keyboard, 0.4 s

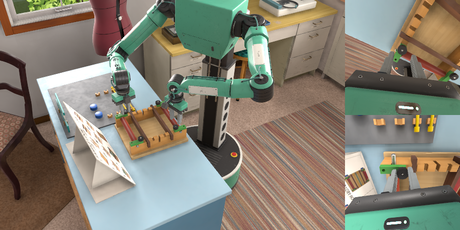R -244 1155 1386, 0 100 0, 81 0 59, 25. L 18 1109 1267, 0 100 0, -70 0 71, 40. Base. Camera 1267, 0 65 76, 100 0 0

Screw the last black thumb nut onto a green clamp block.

R> z15
